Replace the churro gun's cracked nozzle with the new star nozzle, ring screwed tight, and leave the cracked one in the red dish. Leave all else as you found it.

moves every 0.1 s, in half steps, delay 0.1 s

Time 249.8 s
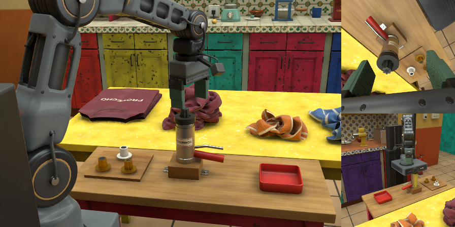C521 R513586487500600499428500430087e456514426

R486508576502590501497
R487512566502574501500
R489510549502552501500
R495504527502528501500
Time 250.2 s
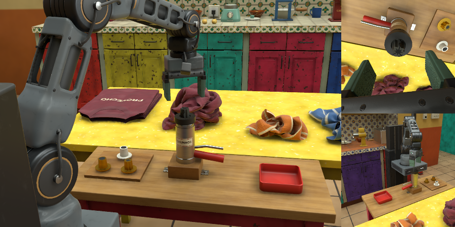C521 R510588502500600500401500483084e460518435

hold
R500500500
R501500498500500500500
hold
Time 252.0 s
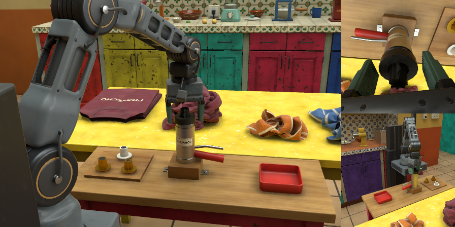C521 R510604499500600500400500491070e462520438

hold
hold
hold
hold
R500500500501456498500
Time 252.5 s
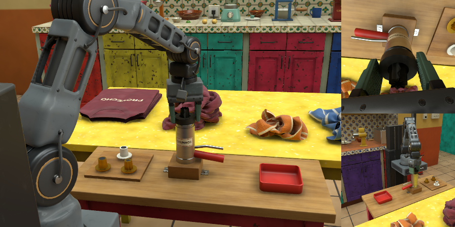C521 R510604499500600500400500491058e462520438

R500500500501412498500
R500500500499392497500
R500500500499392497500
R500500500501394498500
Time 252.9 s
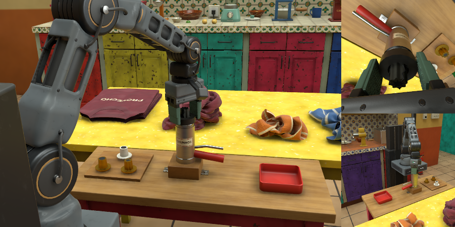C521 R510604500500600500424499435058e462520438

R500500500501394498500
R500500500501394498500
R498500499501394498500
R498500499501392498500
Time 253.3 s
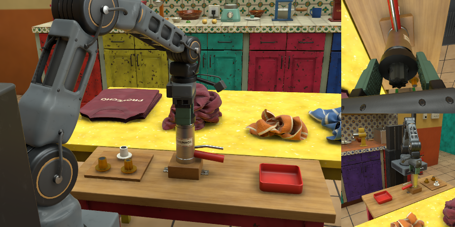C521 R510604500500600499493499400058e462520438

R498500499500394500500
R498500499500392500500
R498500499500394500500
R499500497500394500500
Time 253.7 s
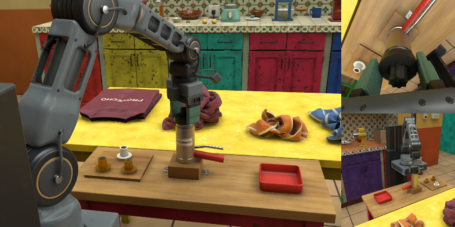C521 R510604500500600500567500426058e462520438

R499500497500394500500
R499500497498392499500
R499500497498392499500
R499500497499394497500
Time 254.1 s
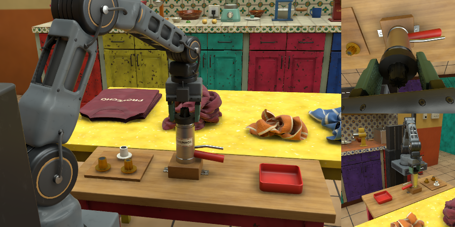C521 R510604500500600500600500496058e462520438

R499500497499392497500
R501500498499394497500
R501500498501392498500
R501500498501394498500
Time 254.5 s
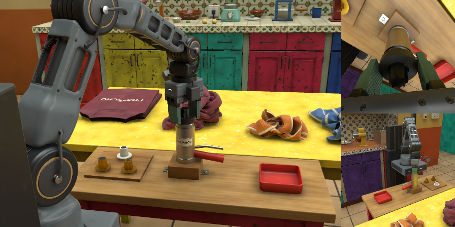C521 R510604500499600500572501569058e462520438

R501500498501394498500
R501500498501394498500
R503500499502400496500
R503500499501438498500
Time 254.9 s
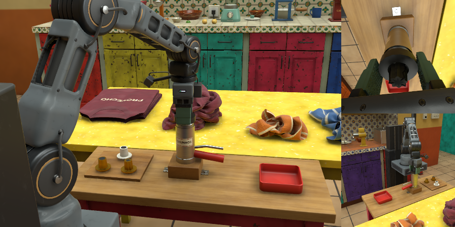C521 R510604500499600499502501600058e462520438

R503500499503476499500
hold
hold
R500500500500500500500
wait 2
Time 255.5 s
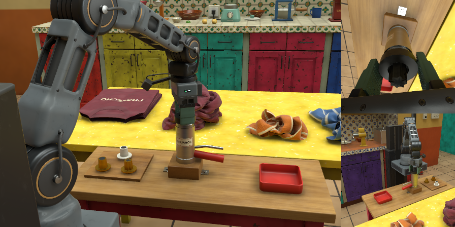C521 R510604500500600499482501598058e462520438

hold
R501500498500500500510
hold
hold
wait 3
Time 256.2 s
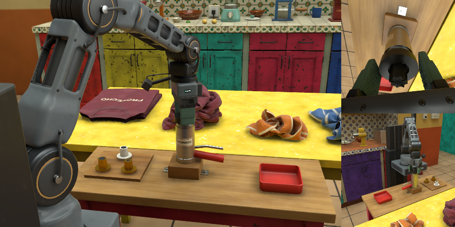C521 R510604499500600499482501598068e462520438

R499500502500504500500
R501500503502538501500
R502500501502580501500
R501500498500600500500
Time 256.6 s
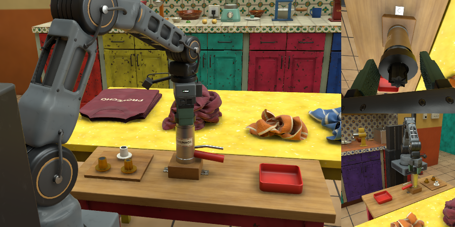C521 R510604500500600500502500600068e462520438

R500500500500606500500
R500500500502608501500
R500500500502608501500
R500500500499608502500
